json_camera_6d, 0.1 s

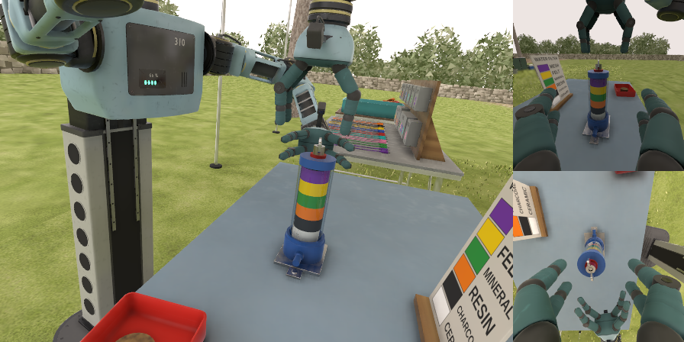R 90 -81 483, -9 94 32, -93 -20 31, 84, tips 19 -51 132, 19 49 132, -19 48 132, -19 -49 132. L 124 -40 641, -19 30 -94, -98 -14 15, 112, tips 19 66 131, 19 -66 131, -19 -66 131, -19 66 131. Base. Camera 320, 9 -94 -32
{"right": {"position": [0.090, -0.081, 0.483], "rotation": [-0.352, 0.274, -0.895, -0.931, -0.197, 0.306], "gripper": 0.084, "thumb": [0.019, -0.051, 0.132], "index": [0.019, 0.049, 0.132], "middle": [-0.019, 0.048, 0.132], "ring": [-0.019, -0.049, 0.132]}, "left": {"position": [0.124, -0.040, 0.641], "rotation": [0.090, -0.943, -0.321, -0.978, -0.144, 0.149], "gripper": 0.112, "thumb": [0.019, 0.066, 0.131], "index": [0.019, -0.066, 0.131], "middle": [-0.019, -0.066, 0.131], "ring": [-0.019, 0.066, 0.131]}, "base": [0.000, 0.000, 0.000]}

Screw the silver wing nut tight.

{"right": {"position": [0.052, -0.107, 0.464], "rotation": [-0.353, 0.274, -0.895, -0.931, -0.201, 0.306], "gripper": 0.112, "thumb": [0.019, -0.066, 0.131], "index": [0.019, 0.066, 0.131], "middle": [-0.019, 0.066, 0.131], "ring": [-0.019, -0.066, 0.131]}, "left": {"position": [0.123, -0.040, 0.641], "rotation": [0.088, -0.943, -0.321, -0.978, -0.143, 0.151], "gripper": 0.112, "thumb": [0.019, 0.065, 0.131], "index": [0.019, -0.066, 0.131], "middle": [-0.019, -0.066, 0.131], "ring": [-0.019, 0.066, 0.131]}, "base": [0.000, 0.000, 0.000]}
